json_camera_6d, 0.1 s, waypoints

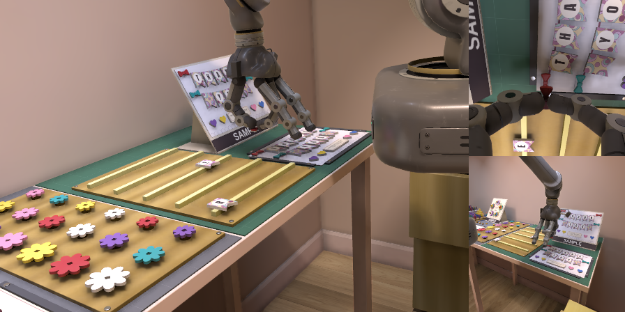R 50 -62 1073, 10 95 29, 81 9 -58, 2, tips 0 -15 158, 30 111 167, 0 11 160, -30 111 167. Camera 321, -9 -95 -30
{"arm": {"position": [0.050, -0.062, 1.073], "rotation": [0.581, -0.295, 0.759, 0.808, 0.091, -0.583], "gripper": 0.002, "thumb": [0.000, -0.015, 0.158], "index": [0.030, 0.111, 0.167], "middle": [0.000, 0.011, 0.160], "ring": [-0.030, 0.111, 0.167]}}

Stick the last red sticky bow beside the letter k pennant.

{"arm": {"position": [0.098, -0.085, 1.132], "rotation": [0.584, -0.294, 0.756, 0.806, 0.100, -0.584], "gripper": 0.000, "thumb": [0.000, -0.014, 0.157], "index": [0.030, 0.111, 0.167], "middle": [0.000, 0.008, 0.159], "ring": [-0.030, 0.111, 0.167]}}
